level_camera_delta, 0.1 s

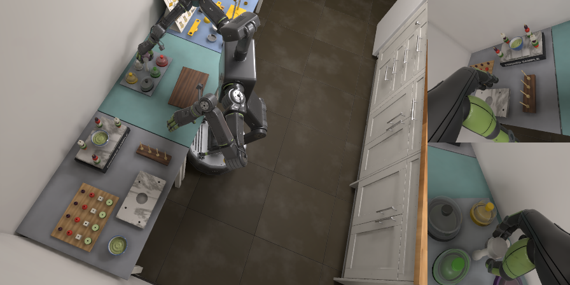R -249 1470 1216, 2 100 -1, -92 1 -38, 38, tips 15 21 124, 24 73 125, 6 74 125, -10 40 66, -22 39 59. L -3 1207 638, 0 100 1, 98 0 18, 96, tips 15 12 123, 21 -106 124, 4 -106 125, -13 -107 122, -28 -104 102. Base. Camera 1593, 11 91 41, 99 -12 0

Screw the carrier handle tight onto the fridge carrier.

R499500501500473501499t500500500i500500500m500499500r500500499l500500500 L500500500 B500500500
